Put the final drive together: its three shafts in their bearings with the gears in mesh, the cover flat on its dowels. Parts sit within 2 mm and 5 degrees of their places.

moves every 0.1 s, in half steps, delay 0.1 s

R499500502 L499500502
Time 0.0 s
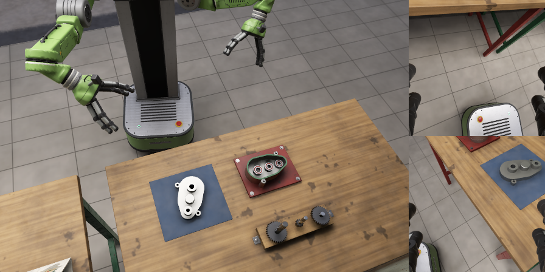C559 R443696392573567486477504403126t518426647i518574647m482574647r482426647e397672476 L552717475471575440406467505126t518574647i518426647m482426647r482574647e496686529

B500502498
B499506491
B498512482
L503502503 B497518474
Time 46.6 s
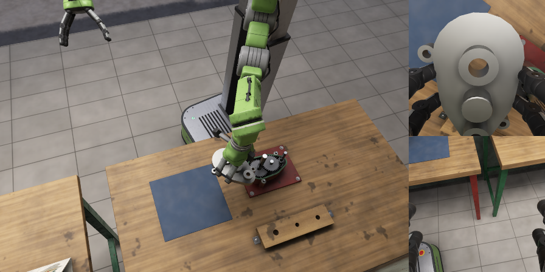C559 R408682455516567428402504483126t518426647i518574647m482574647r482426647e468653530 L536714353500600499559501580081t519549647i518452647m482454647r482547647e549673426

L574460532502438501500
L574462532501438498500
L574462530501438498500
L572464528501440498500e519480518
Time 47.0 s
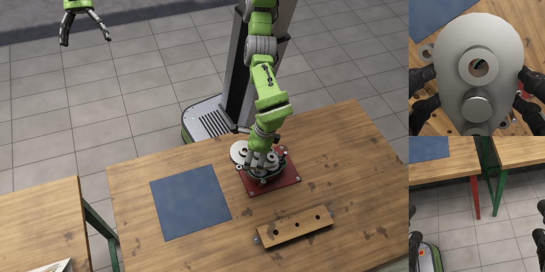C559 R408682455516567428402504483126t518426647i518574647m482574647r482426647e468653530 L551706359500600499519501598081t519549647i518452647m482454647r482547647e554667433

L570470529501444498500e518492512
L558488524500452500500e514500511
Re500498500 L543508517500464500500e510510510
L527534512503478500500
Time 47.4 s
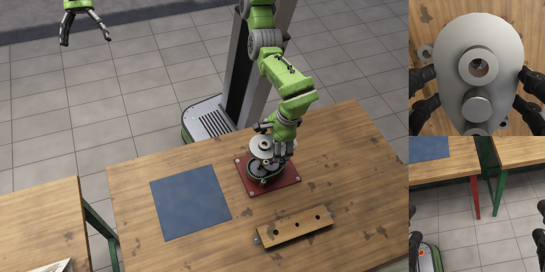C559 R408682455515567428402504483126t518426647i518574647m482574647r482426647e468653530 L565700364500600499479501598081t519549647i518452647m482454647r482547647e558665437

L513552506501490498500
L506554502500496500500
L502546501
L500530503e499512507
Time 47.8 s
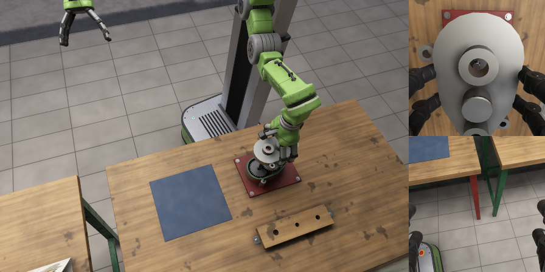C559 R408682455515567428402504483126t518426647i518574647m482574647r482426647e468653530 L569710366500600500468500595081t519549647i518452647m482454647r482547647e559672438

L500516503e499502507
L500508503e499498504
hold
L502498501
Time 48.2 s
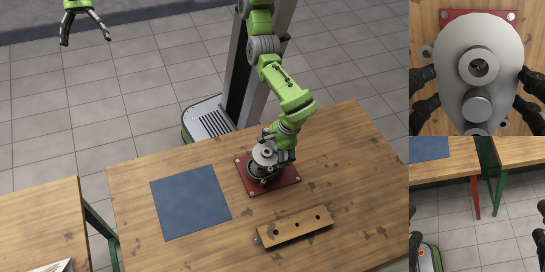C559 R408682455515567428402504483126t518426647i518574647m482574647r482426647e468653530 L569715366500600500468500595081t519549647i518452647m482454647r482547647e558673439

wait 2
L502500501
L502502501
L501506498500498500500
L500508500
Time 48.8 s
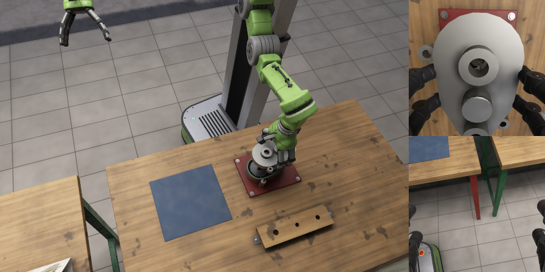C559 R408682455515567428402504483126t518426647i518574647m482574647r482426647e468653530 L569715366500600500468500595081t519549647i518452647m482454647r482547647e558674439

L502510501
L500512503
L500510503
L502510501
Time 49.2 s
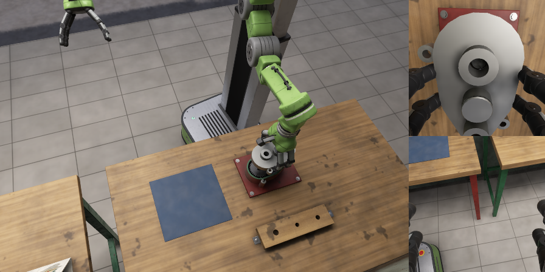C559 R408682455515567428402504483126t518426647i518574647m482574647r482426647e468653530 L569717365500600500467500595081t519549647i518452647m482454647r482547647e558675439

L502510501
L502510501
L502510501
L502510501
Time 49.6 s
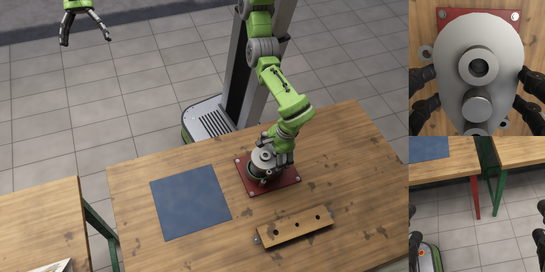C559 R408682455515567428402504483126t518426647i518574647m482574647r482426647e468653530 L569720365500600500468500595081t519549647i518452647m482454647r482547647e558676439

L500510503
L500510503
L502510501
L502510501
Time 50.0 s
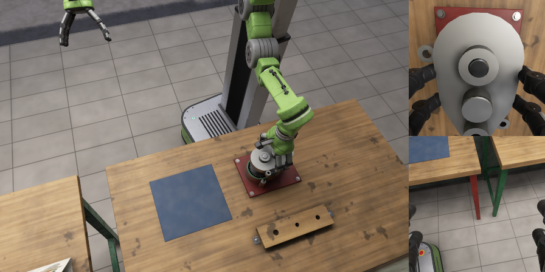C559 R408682455515567428402504483126t518426647i518574647m482574647r482426647e468653530 L569722365500600500468500595081t519549647i518452647m482454647r482547647e558677440

L502510501
L502510501
L502510501
L500510503
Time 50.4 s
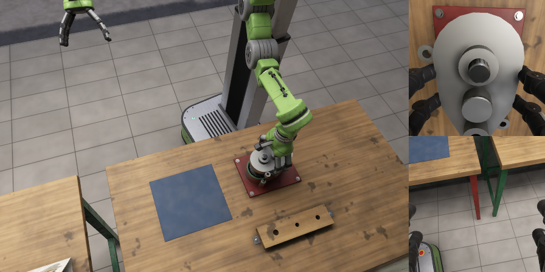C559 R408682455515567428402504483126t518426647i518574647m482574647r482426647e468653530 L569725365500600500468500595081t519549647i518452647m482454647r482547647e558678440

L500510503
L502510501
L502510501
L502510501
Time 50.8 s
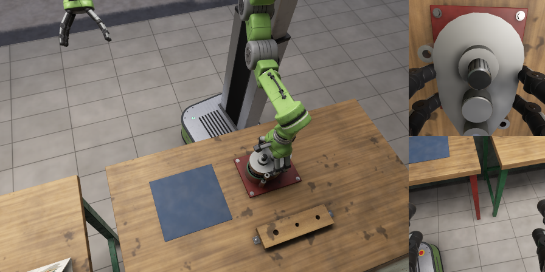C559 R408682455515567428402504483126t518426647i518574647m482574647r482426647e468653530 L569727365500600500467500595081t519549647i518452647m482454647r482547647e558680440

L502510501
L502512501
L500512503
L500510503
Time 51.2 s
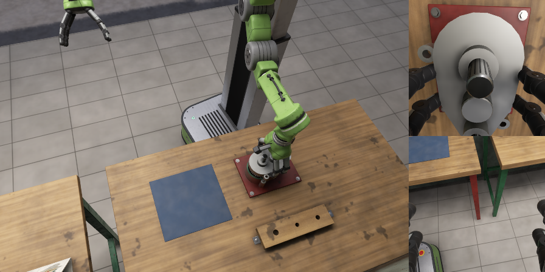C559 R408682455515567428402504483126t518426647i518574647m482574647r482426647e468653530 L569730365500600500467500595081t519549647i518453647m482454647r482547647e558681440

L502510501
L502510501
L502510501
L502510501
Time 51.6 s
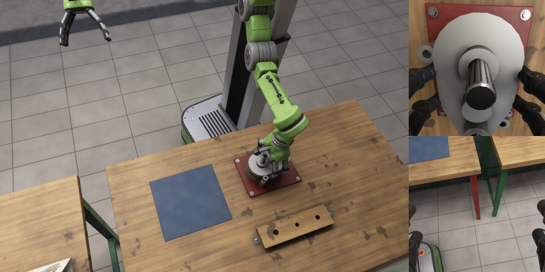C559 R408682455515567428402504483126t518426647i518574647m482574647r482426647e468653530 L569732365500600500467500595081t519549647i518452647m482454647r482547647e558682441

L502510501
L502510501
L502510501
L502514501
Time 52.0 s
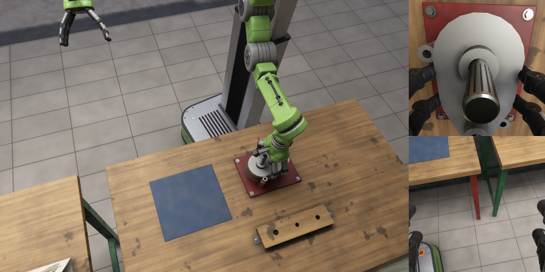C559 R408682455515567428402504483126t518426647i518574647m482574647r482426647e468653530 L569735365500600500468500595081t519549647i518453647m482454647r482547647e558683441

hold
L502502501
hold
hold
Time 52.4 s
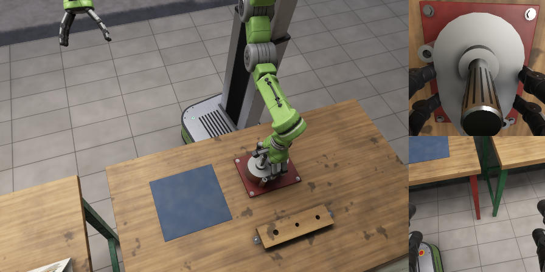C559 R408682455515567428402504483126t518426647i518574647m482574647r482426647e468653530 L569736365500600500467500595081t519549647i518453647m482454647r482547647e558683441

Lt500477498i500537494m500535494r500463493
Lt500493500i500511500m500510500r500489500
Lt500501500i500499500m500499500r500501500
L502500501t500501500i500499500m500499500r500501500
Lt500501500i500499500m500499500r500501500
Lt500502500i500498500m500498500r500501500
Lt500505500i500494500m500492500r500506500
Lt500509500i500491500m500489500r500511500
Lt500506500r500508500
hold
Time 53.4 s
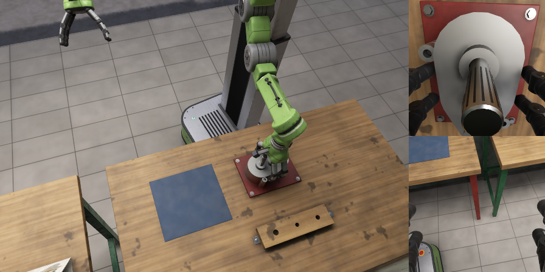C559 R408682455515567428402504483126t518426647i518574647m482574647r482426647e468653530 L569736365500600500467500595096t519557647i518445647m482445647r482555647e558683441

hold
L500496503
L502490501
L502478501
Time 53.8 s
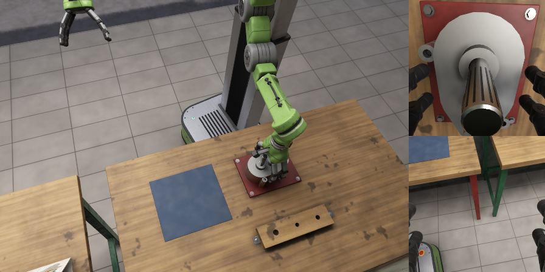C559 R408682455515567428402504483126t518426647i518574647m482574647r482426647e468653530 L569736365500600500467500595103t519560647i518441647m482441647r482559647e558683441

L503466500499500502500
L510456498498496506500
L521452494497492510500
L532454490495488516500
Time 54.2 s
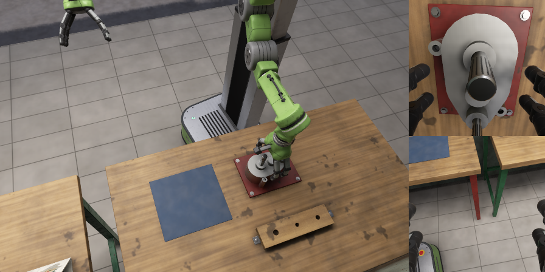C559 R408682455515567428402504483126t518426647i518574647m482574647r482426647e468653530 L570729365498600499467501594103t519560647i518441647m482441647r482559647e559680441

L540458486491486521500
L545462483488484527500
L548464482487482528500e530486486
L551464482486482527500e531492487
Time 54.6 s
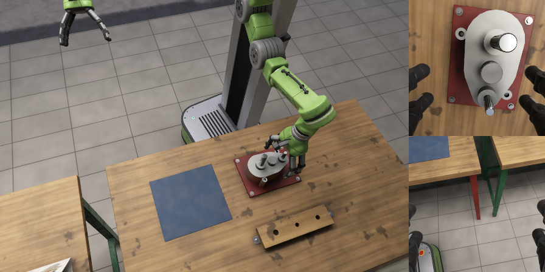C559 R408682455515567428402504483126t518426647i518574647m482574647r482426647e468653530 L577720362484598492457500590103t519560647i518441647m482441647r482559647e563676438

L551464482484482526500
L548466482484482526500
L548466482483480524500
L548468485484480523500
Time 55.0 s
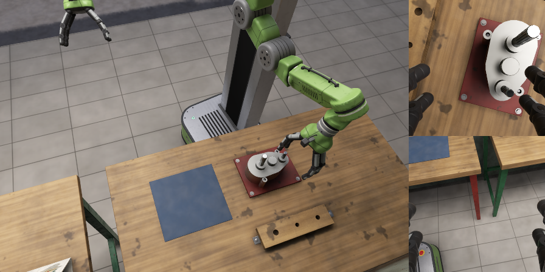C559 R408682455515567428402504483126t518426647i518574647m482574647r482426647e468653530 L586712357467592478446500584103t519560647i518441647m482441647r482559647e570673436

L547468484482482522500
L544470484482484522500
L537474486483486517500
L526482493488488511500
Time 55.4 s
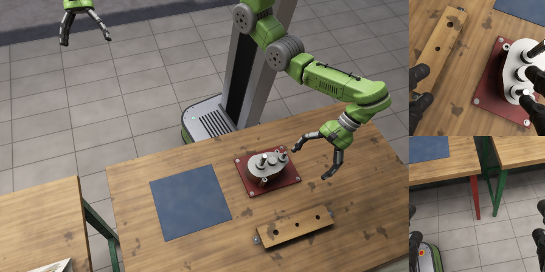C559 R408682455515567428402504483126t518426647i518574647m482574647r482426647e468653530 L596705353456582463435500576103t519560647i518441647m482441647r482559647e576671435

L515490497492494506500
L506496499
L503498500499498502500
L502500501
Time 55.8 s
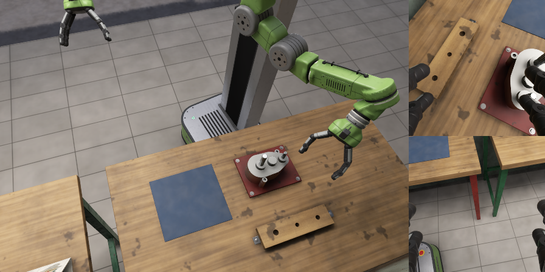C559 R408682455515567428402504483126t518426647i518574647m482574647r482426647e468653530 L600702352454577455431501572103t519560647i518441647m482441647r482559647e578671435

hold
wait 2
L499502502
hold
hold
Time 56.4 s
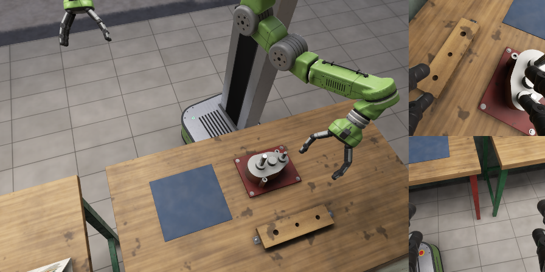C559 R408682455515567428402504483126t518426647i518574647m482574647r482426647e468653530 L600702352454577455430500572103t519560647i518441647m482441647r482559647e578671435

hold
hold
hold
hold
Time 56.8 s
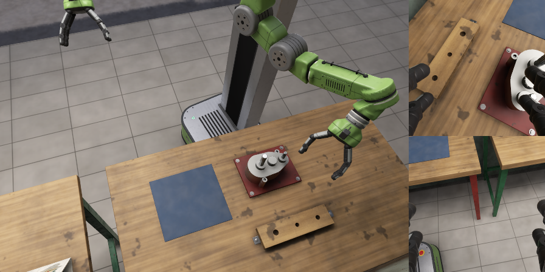C559 R408682455515567428402504483126t518426647i518574647m482574647r482426647e468653530 L599703352454577455430500572103t519560647i518441647m482441647r482559647e578671435

hold
hold
hold
hold
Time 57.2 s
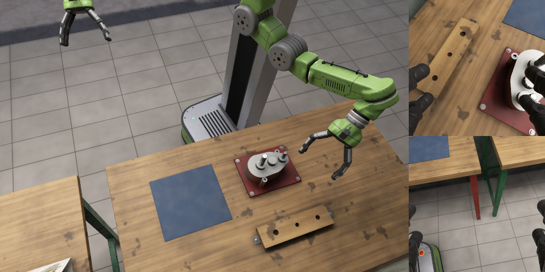C559 R408682455515567428402504483126t518426647i518574647m482574647r482426647e468653530 L599703351454577455430500572103t519560647i518441647m482441647r482559647e578671435

done
